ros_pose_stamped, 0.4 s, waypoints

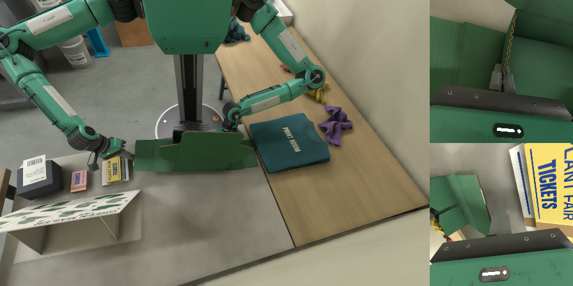R 518 -283 48, 0 59 -81, -1 -81 -59, 0. L 525 125 20, 48 -14 -87, -1 -99 16, 2. Base. Camera 957 -41 863, -50 13 -85, 13 99 8
right_pose: {position: {x: 0.5177, y: -0.2829, z: 0.0482}, orientation: {x: -0.951, y: 0.006, z: 0.002, w: 0.308}}
right_gripper: {position: 0.0000}
left_pose: {position: {x: 0.5245, y: 0.1245, z: 0.0203}, orientation: {x: 0.966, y: 0.017, z: 0.245, w: 0.078}}
left_gripper: {position: 0.0024}
base: {forward: 0.0000, left: 0.0000, turn_left: 0.000}

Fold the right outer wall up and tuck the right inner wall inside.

right_pose: {position: {x: 0.5197, y: -0.2680, z: 0.0632}, orientation: {x: -0.952, y: 0.006, z: 0.001, w: 0.306}}
left_pose: {position: {x: 0.5264, y: 0.1238, z: 0.0140}, orientation: {x: 0.964, y: 0.020, z: 0.253, w: 0.081}}
left_gripper: {position: 0.0002}
base: {forward: 0.0004, left: -0.0001, turn_left: 0.000}
